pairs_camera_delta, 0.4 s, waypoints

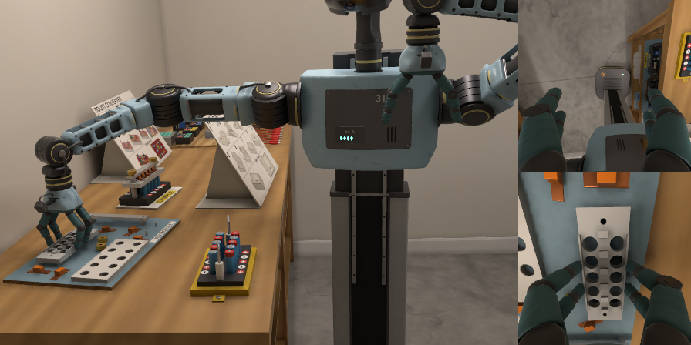R -458 163 1317, 5 96 27, -97 -1 23, 53, tips 19 -35 131, 19 34 131, -19 34 131, -19 -35 131. L 312 -111 1062, 6 96 28, -98 0 21, 112, tips 19 66 131, 19 -66 131, -19 -66 131, -19 66 131. Base. Camera 1390, -5 -96 -28

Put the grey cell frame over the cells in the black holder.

R: position x=+67 y=-64 z=-46 rotation rx=+0.0 ry=-1.7 rz=-0.5 grip=-15 thumb thumb_x=+0 thumb_y=+22 thumb_z=-5 index index_x=+0 index_y=-34 index_z=-11 middle middle_x=+0 middle_y=-34 middle_z=-11 ring ring_x=+0 ring_y=+33 ring_z=-10 | L: position x=+0 y=+0 z=+0 rotation rx=-0.1 ry=+0.0 rz=+0.1 | base forward=+0 left=+0 turn_left=+0.0
